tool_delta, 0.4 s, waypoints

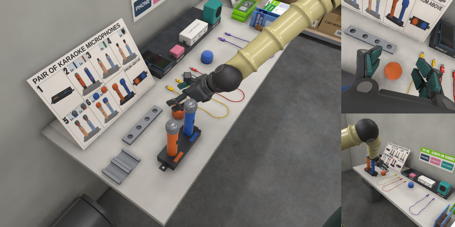R 35 716 641, -62 73 30, 45 0 89, 82. Base. Camera 815, 1 79 62, 100 -1 0

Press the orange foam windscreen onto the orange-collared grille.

R495500505500500500500 B500500500
